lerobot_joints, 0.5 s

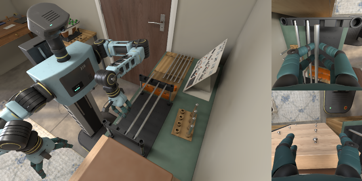R joints 139 96 -113 135 -74 112 133, 302 -342 254, 0 0 -100, 0 100 0, 112, tips 19 -66 131, 19 66 131, -19 66 131, -19 -66 131. L joints 99 16 -82 105 87 -99 92, 420 -17 248, 25 2 -97, -97 -6 -25, 6, tips 19 11 130, 19 -11 130, -19 -11 131, -19 11 131. Torso joints 619. Base. Camera 707 -274 835, -41 52 -75, 83 55 -7
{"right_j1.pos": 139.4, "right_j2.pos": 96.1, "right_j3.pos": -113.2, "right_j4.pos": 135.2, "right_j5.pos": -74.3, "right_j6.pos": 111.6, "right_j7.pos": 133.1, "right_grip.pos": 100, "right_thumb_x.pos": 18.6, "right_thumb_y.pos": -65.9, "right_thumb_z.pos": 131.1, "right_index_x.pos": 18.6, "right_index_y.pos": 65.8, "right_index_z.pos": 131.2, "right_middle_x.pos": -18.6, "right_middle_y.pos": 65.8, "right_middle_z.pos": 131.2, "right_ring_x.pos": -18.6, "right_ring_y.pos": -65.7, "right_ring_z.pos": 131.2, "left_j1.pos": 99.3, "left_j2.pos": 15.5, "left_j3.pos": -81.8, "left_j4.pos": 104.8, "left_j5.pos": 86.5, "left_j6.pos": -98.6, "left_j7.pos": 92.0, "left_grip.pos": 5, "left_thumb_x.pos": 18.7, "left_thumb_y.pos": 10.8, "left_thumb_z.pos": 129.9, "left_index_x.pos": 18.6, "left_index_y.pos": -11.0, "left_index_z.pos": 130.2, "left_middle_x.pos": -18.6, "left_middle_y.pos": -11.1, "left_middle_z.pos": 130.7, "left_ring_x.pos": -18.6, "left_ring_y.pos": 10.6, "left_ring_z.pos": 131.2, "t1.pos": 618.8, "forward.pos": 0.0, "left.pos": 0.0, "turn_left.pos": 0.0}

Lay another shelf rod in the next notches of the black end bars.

{"right_j1.pos": 139.4, "right_j2.pos": 96.1, "right_j3.pos": -113.2, "right_j4.pos": 135.2, "right_j5.pos": -74.3, "right_j6.pos": 111.5, "right_j7.pos": 133.1, "right_grip.pos": 100, "right_thumb_x.pos": 18.6, "right_thumb_y.pos": -65.8, "right_thumb_z.pos": 131.2, "right_index_x.pos": 18.6, "right_index_y.pos": 65.7, "right_index_z.pos": 131.2, "right_middle_x.pos": -18.6, "right_middle_y.pos": 65.7, "right_middle_z.pos": 131.2, "right_ring_x.pos": -18.6, "right_ring_y.pos": -65.7, "right_ring_z.pos": 131.2, "left_j1.pos": 97.9, "left_j2.pos": 12.9, "left_j3.pos": -83.6, "left_j4.pos": 103.5, "left_j5.pos": 84.3, "left_j6.pos": -96.6, "left_j7.pos": 93.2, "left_grip.pos": 0, "left_thumb_x.pos": 18.8, "left_thumb_y.pos": -0.3, "left_thumb_z.pos": 124.9, "left_index_x.pos": 18.6, "left_index_y.pos": 9.4, "left_index_z.pos": 119.7, "left_middle_x.pos": -18.6, "left_middle_y.pos": 10.6, "left_middle_z.pos": 119.1, "left_ring_x.pos": -18.6, "left_ring_y.pos": -12.4, "left_ring_z.pos": 119.1, "t1.pos": 618.8, "forward.pos": 0.1, "left.pos": -0.1, "turn_left.pos": 0.0}
